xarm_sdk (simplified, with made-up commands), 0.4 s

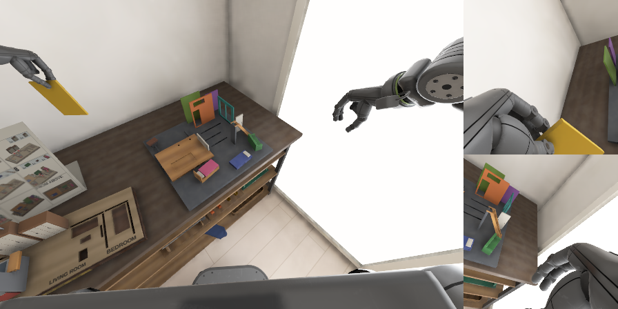R 443 -310 348, 0 0 -100, 98 17 0, 29, tips 13 19 105, 20 60 105, 6 60 105, -8 34 56, -18 33 50. L 618 494 379, 3 -11 -99, -99 15 -5, 0, tips 12 -33 104, 20 -46 105, 4 -46 105, -8 -36 47, -18 -36 43. Base. Camera 129 -4 641, 61 -3 -79, -6 -100 0
right.set_servo_cartesian([442.7, -309.7, 347.7, -179.8, 0.1, 100.0])
right.set_gripper_position(307)
right.move_thumb(13.0, 18.5, 104.7)
right.move_index(20.2, 60.4, 105.5)
right.move_middle(5.6, 60.0, 105.3)
right.move_ring(-8.0, 33.6, 55.6)
right.move_little(-17.6, 32.8, 49.7)
left.set_servo_cartesian([618.0, 493.7, 379.2, -177.2, -5.9, -98.9])
left.set_gripper_position(0)
left.move_thumb(11.9, -33.4, 104.1)
left.move_index(20.0, -45.5, 105.2)
left.move_middle(3.8, -46.0, 105.2)
left.move_ring(-8.2, -36.0, 46.6)
left.move_little(-18.5, -35.6, 43.1)
base.move(0.0, 0.0, 0.0)

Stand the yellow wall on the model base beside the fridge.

right.set_servo_cartesian([442.7, -309.3, 347.9, -179.9, 0.1, 100.0])
right.move_thumb(13.2, 19.0, 104.7)
right.move_index(20.2, 59.7, 105.5)
right.move_middle(5.5, 59.6, 105.3)
right.move_ring(-8.0, 33.6, 55.8)
right.move_little(-17.4, 32.8, 49.7)
left.set_servo_cartesian([617.9, 493.9, 379.3, -177.2, -5.9, -98.9])
left.set_gripper_position(6)
left.move_thumb(15.9, -64.4, 87.2)
left.move_index(16.0, -27.6, 96.2)
left.move_middle(4.4, -30.0, 95.8)
left.move_ring(-8.3, -35.2, 47.1)
left.move_little(-18.2, -35.6, 43.1)
base.move(6.5, -8.4, 14.1)
